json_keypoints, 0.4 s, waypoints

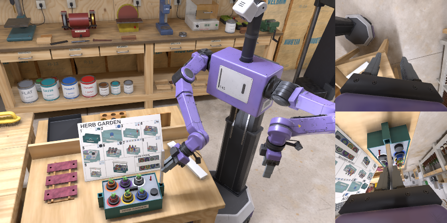R 643 22 187, 61 -37 -71, 52 86 0, 13. L 430 386 313, 0 0 -100, 85 53 0, 54. Base. Camera 1294 637 1152, -59 -56 -59, -71 71 4
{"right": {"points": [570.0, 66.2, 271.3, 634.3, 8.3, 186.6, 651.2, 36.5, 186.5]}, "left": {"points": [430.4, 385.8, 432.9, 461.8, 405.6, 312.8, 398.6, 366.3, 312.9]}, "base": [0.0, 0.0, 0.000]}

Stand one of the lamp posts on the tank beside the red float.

{"right": {"points": [570.3, 66.2, 252.2, 636.2, 11.0, 167.5, 650.0, 33.9, 167.5]}, "left": {"points": [430.3, 385.6, 433.0, 461.7, 405.5, 312.9, 398.5, 366.1, 313.0]}, "base": [0.1, 0.0, 0.000]}
